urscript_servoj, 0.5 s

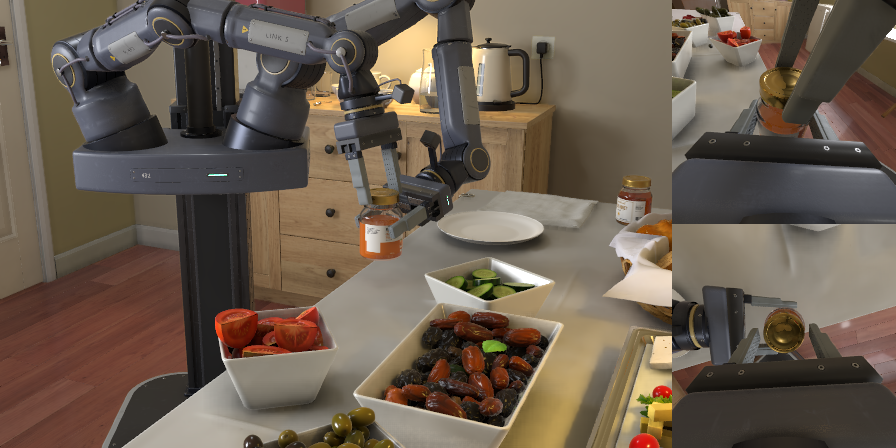R joints -48 88 25 35 -42 66 -162, 445 357 150, 16 19 -97, 77 -64 0, 71. L joints 59 50 6 98 63 64 21, 450 355 97, 63 -71 -30, -75 -66 0, 67. Torso joints 535. Camera 1684 276 472, -96 1 -29, 1 100 -1
servoj([-0.8362, 1.5303, 0.4384, 0.6028, -0.7373, 1.1453, -2.8258]) # right
rq_move(91) # right
servoj([1.0245, 0.8682, 0.0988, 1.7073, 1.1074, 1.1167, 0.3741]) # left
rq_move(100) # left
set_torso([0.535])

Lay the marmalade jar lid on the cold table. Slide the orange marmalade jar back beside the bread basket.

servoj([-0.8361, 1.5335, 0.4246, 0.6124, -0.7628, 1.0409, -2.8072]) # right
servoj([1.0142, 0.8860, 0.0937, 1.6334, 1.0943, 1.1405, 0.4277]) # left
rq_move(124) # left
